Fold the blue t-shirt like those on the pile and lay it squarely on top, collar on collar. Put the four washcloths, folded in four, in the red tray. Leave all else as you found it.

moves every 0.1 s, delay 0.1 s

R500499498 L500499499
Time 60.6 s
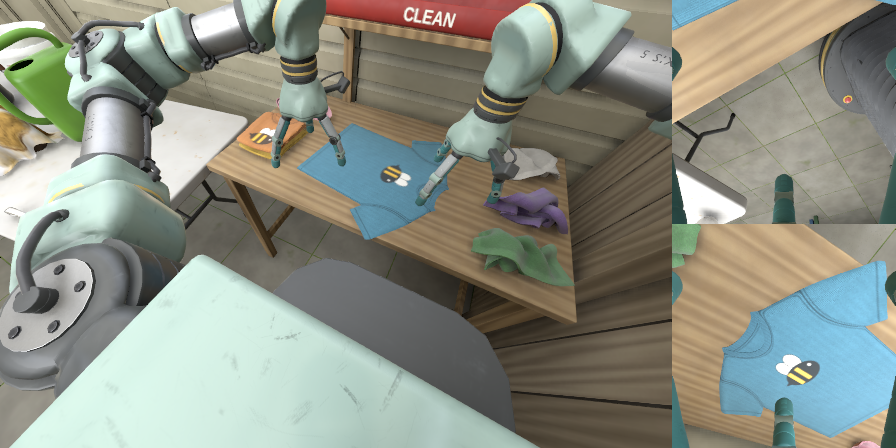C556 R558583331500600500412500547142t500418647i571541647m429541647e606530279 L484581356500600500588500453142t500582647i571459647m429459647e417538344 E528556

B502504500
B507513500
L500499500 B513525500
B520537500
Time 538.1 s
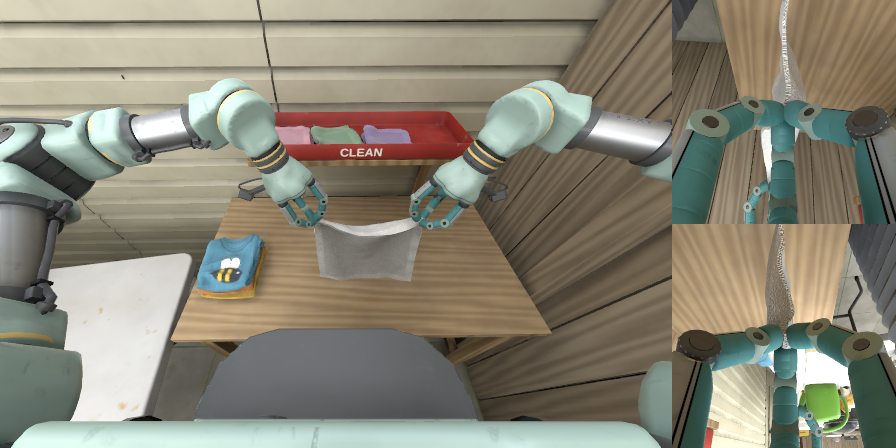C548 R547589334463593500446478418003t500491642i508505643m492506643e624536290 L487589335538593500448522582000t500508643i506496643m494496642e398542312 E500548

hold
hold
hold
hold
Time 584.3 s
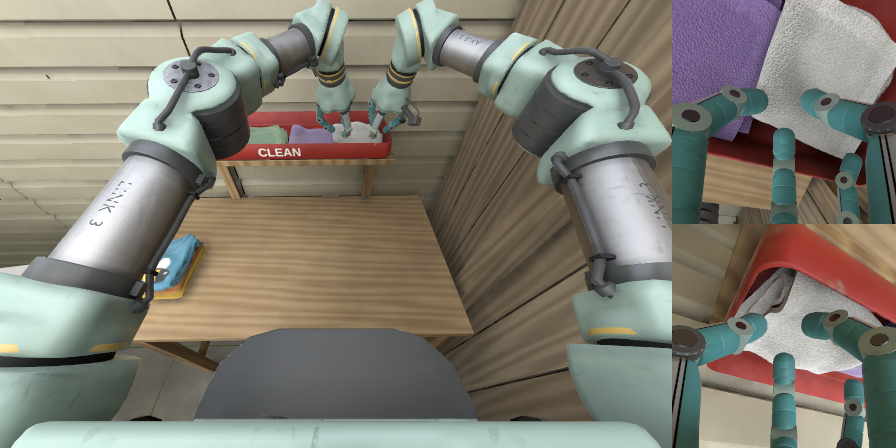C548 R529572404488591539401488496030t500477646i520512647m480512647e571527319 L503571405513591539551460576029t500523647i520489647m480489647e459527320 E500548

hold
hold
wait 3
L498499495
hold
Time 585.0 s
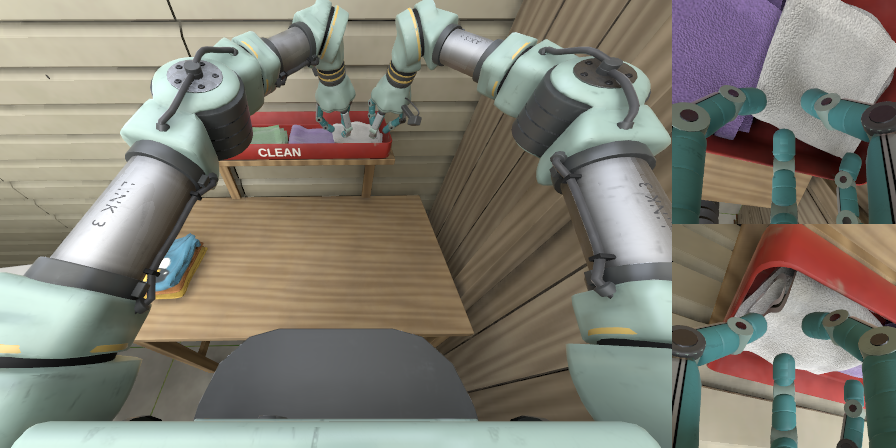C548 R529572404488591539401488496030t500477646i520512647m480511646e571527319 L503571405513591539551460577030t500523647i520488647m480489647e460527320 E500548

L497499495
hold
hold
hold
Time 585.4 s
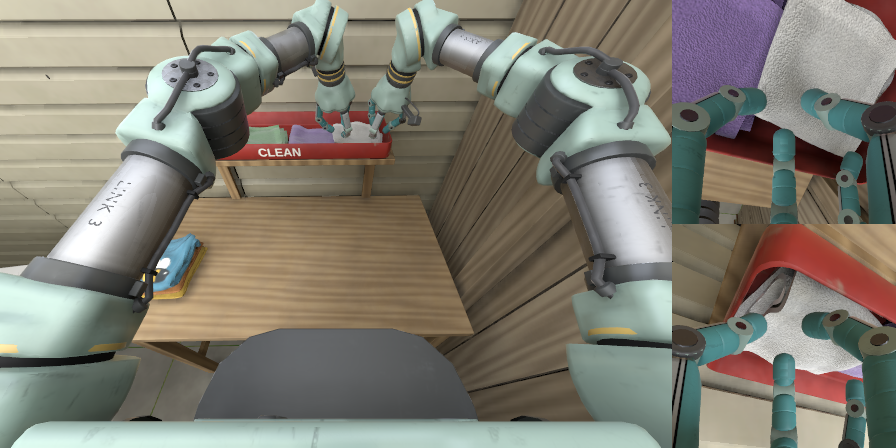C548 R529572404488591539401488496030t500477646i520512647m480511646e571527319 L502571404513591539551460576030t500523647i520488647m480489647e458527320 E500548

L499499496
hold
R499496497 L499497496
R499493497 L499494496
R500489496499500499500 L499489495499500500500
R500485496 L498486494
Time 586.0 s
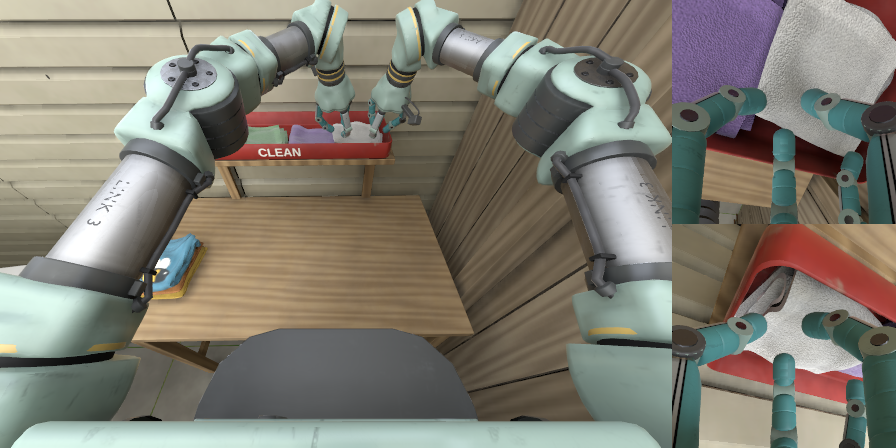C548 R529571404488591539401488496030t500477646i520512647m480511646e571527319 L502571404513591539551460577030t500523647i520488647m480489647e458527320 E500548

R501481495498500499500 L498482493
R501478494 L497480492499500500500
R501477493 L497477492499500500500
R502477493499500500500 L496477491
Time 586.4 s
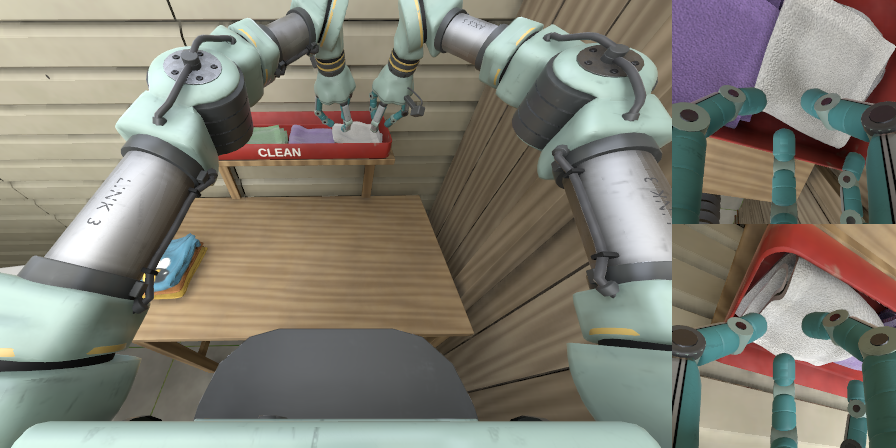C548 R529566403489592538401489496030t500477646i520512647m480511646e569523319 L502566403513592538551461577030t500523647i520488647m480489647e461525319 E500548

R502476492 L496478490499500500500
R503477492499500500500 L495478489
R502479492 L495480489
R502481492499501500500 L494482490499500500500
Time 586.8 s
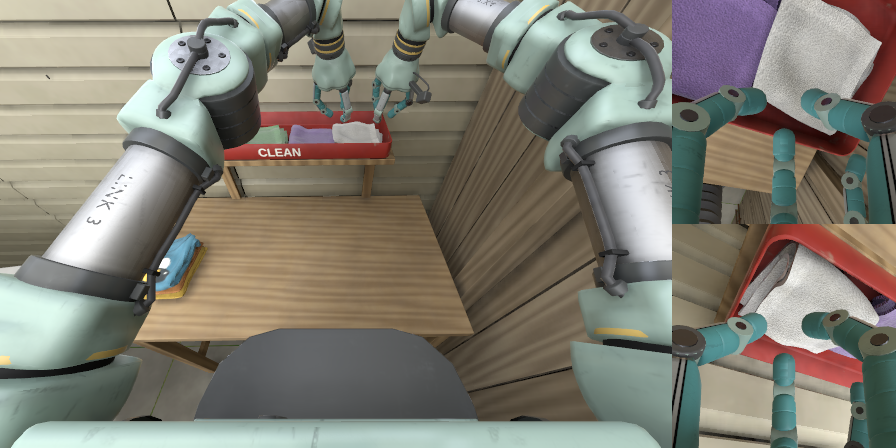C548 R530559401489592537401489496030t500477646i520512647m480511646e568519317 L502559402513592536551462578030t500523647i520488647m480489647e465521317 E500548

R501485493 L494485491
R501488494 L496489491
L497493492
R501496496
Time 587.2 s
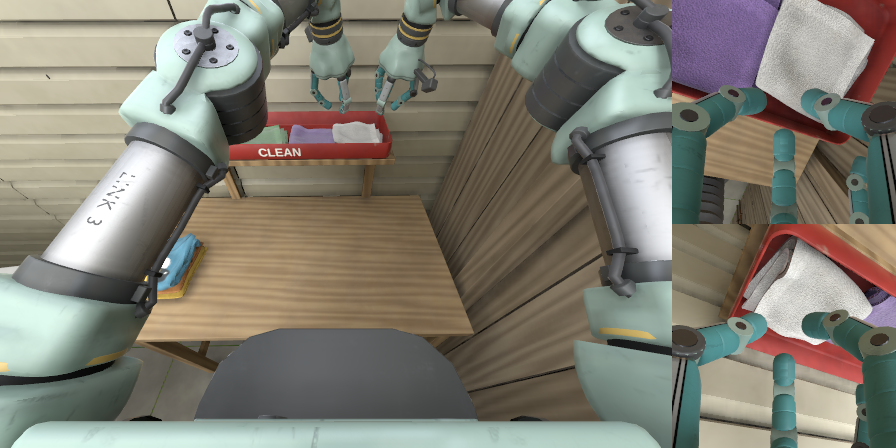C548 R531554400489593536401489497030t500477646i520512647m480511646e568516316 L501554401513593535551463578030t500523647i520488647m480489647e468519316 E500548

hold
hold
hold
hold
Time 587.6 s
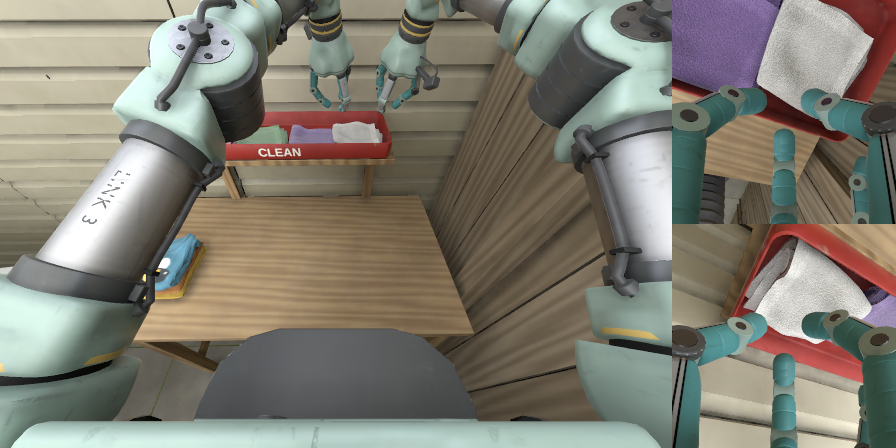C548 R531553399489593536401489497030t500477646i520512647m480511646e568516316 L500553400513593535551463578030t500523647i520488647m480489647e467519316 E500548

hold
R499498497t500499500i501500500m499500500 L496499494t500501500i501500500m499499500
R498497496t500497500i502501500m497501500 L493499493t500503500i502499500m497498500
R498496495 L489497493
R498495493t500496500i503502500m497502500 L486495492t500503500i503498500
R498494492t500496500i503502500m497502500 L483493491t500504500i503498500m497498500
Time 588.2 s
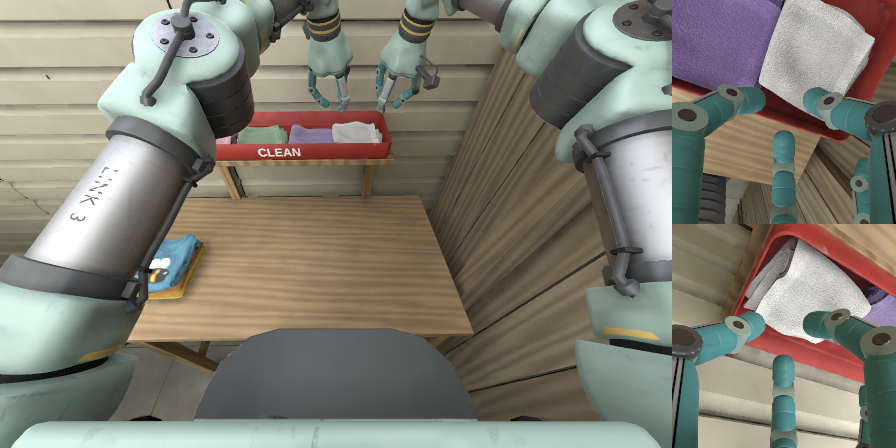C548 R531553399489593536401489497034t500475646i521512647m478512646e568515316 L499553400512593535551463578034t500525647i521488647m478487647e462517316 E500548

R498492491t500496500i504502500m497502500 L482493491i503498500
R498492491t500496500i504502500m496503500 L481493491t500505500i504498500m496498500
R498492491t500496500i504502500 L481493491t500503500
R499493491t500496500i504502500m496503500 L481492491t500505500i505497500m496498500
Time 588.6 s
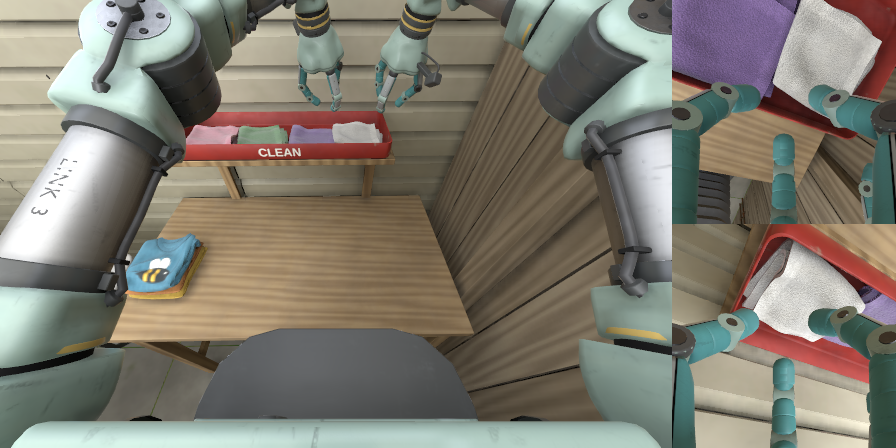C548 R531551397489593536401489497042t500470646i525515647m475514646e570514315 L494551398513593536551463578042t500529647i525486647m475486647e453514317 E500548

R499493491t500496500i504502500m496502500 L481492491t500503500i503498500
R499493491t500496500i504502500m496502500 L481493491t500505500i505497500m495497500
R498493492t500496500i503502500m497502500 L481493491t500503500i502498500m497498500
R498493492t500495500i504503500m496502500 L482493491t500505500i505497500m495497500
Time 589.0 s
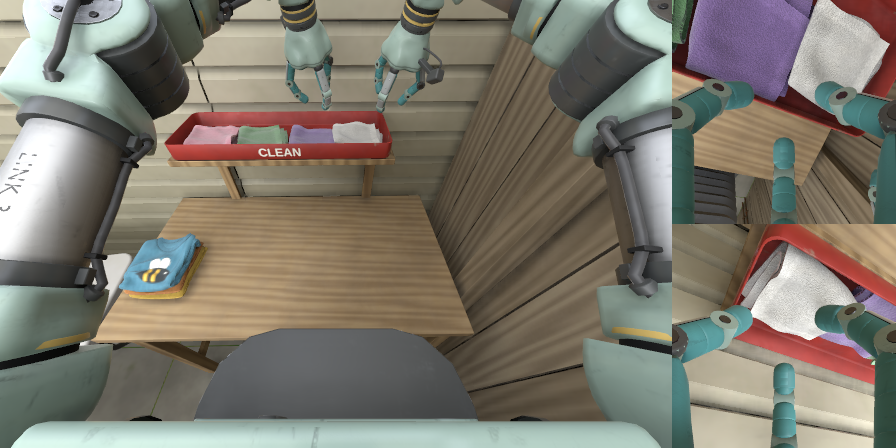C548 R531549395489593536401489497053t500465646i530517647m470517646e571513314 L488548396513593536551463578051t500534647i529483647m471483647e445512316 E500548

R498493492 L482493491t500503500i503498500m497498500
R498494492t500495500i505503499m495503500 L482494492t500505500i505497500m495497500
R498494492 L483494492t500503500i503499500m497498500
R498495492t500495500i505503500m495503500 L483494492t500506500i505497500m495497500
